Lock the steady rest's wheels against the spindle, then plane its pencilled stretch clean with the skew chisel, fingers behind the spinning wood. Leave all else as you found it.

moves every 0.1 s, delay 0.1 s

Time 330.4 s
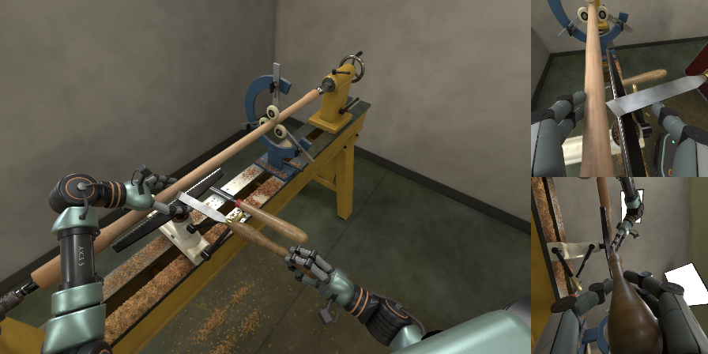C546 R513635312416485552516401498012t500485643i512513645m488516645e593614214 L439630355561562550560505420090t500554646i512447647m488447647e426620254 E483546

hold
R500499500
L502502499
R500499500
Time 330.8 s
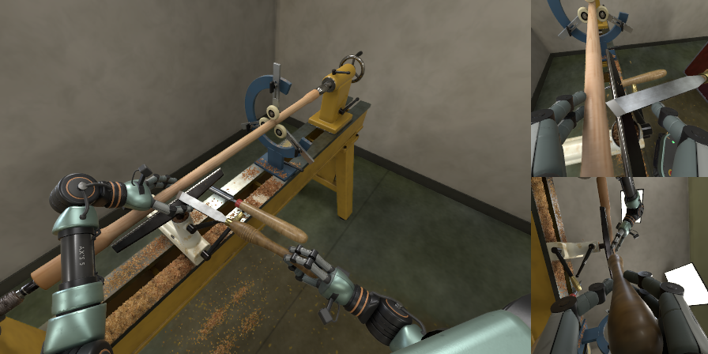C546 R514635312416485552516401498012t500485643i512513645m488516645e593614214 L439630355561562550560505420090t500554646i512447646m488447647e426620254 E483546

R500499500 Lm500506500
hold
R500499500 L502502499i500502501
R501499500
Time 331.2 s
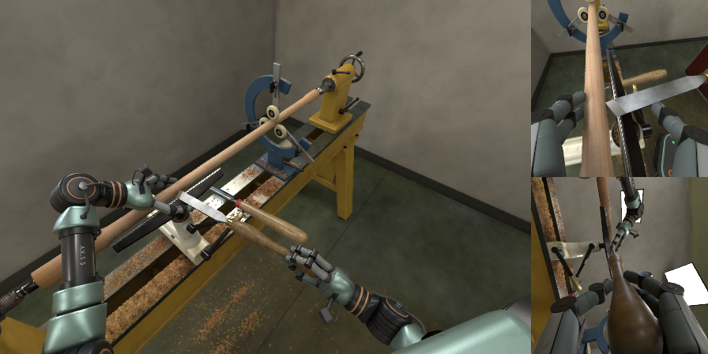C546 R514635312416485552516401498012t500485643i512513645m488516645e594614215 L439630355561562550560505420090t500554646i512447646m488447647e426619255 E483546

L502501499
R500499500
R500499500 L503501499
hold
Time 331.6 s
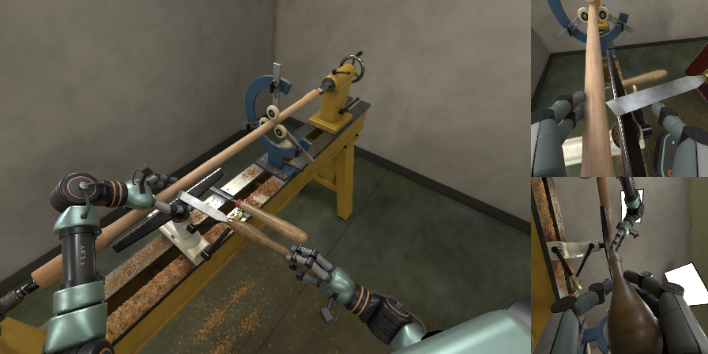C546 R514635313416485552516401498012t500485643i512513645m488516645e594614215 L440630356561562550560505421090t500554646i512447647m488447647e426619255 E483546

R501499500
L502503499m500506501
Li500503501
R502499499 L502502499
